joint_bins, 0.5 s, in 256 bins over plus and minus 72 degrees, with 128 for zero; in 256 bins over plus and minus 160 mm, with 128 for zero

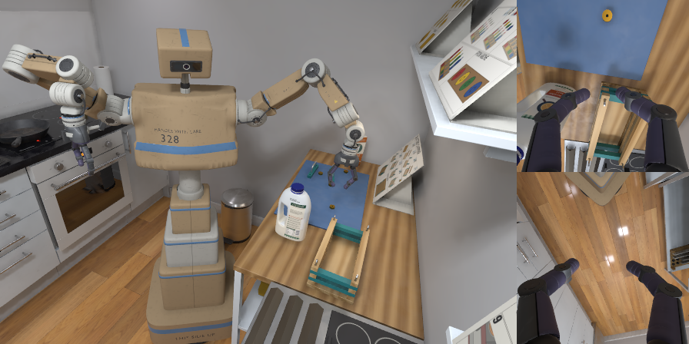R joints 151 45 -117 124 -84 42 124, 294 -311 332, 1 0 -100, 80 61 0, 62, tips 0 -40 146, 0 39 147. L joints -17 137 -31 95 -32 41 1, 269 608 215, -2 -2 -100, 35 94 -3, 33, tips 0 25 146, 0 -25 147. Torso joints 537. Base. Camera 1213 68 837, -85 18 -50, 17 98 7

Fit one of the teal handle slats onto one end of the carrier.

128 128 128 127 128 128 128 125 128 128 128 128 128 128 170 125 79 150 128 111 95 68 128 128 128 128 128 128 128 128 128 128
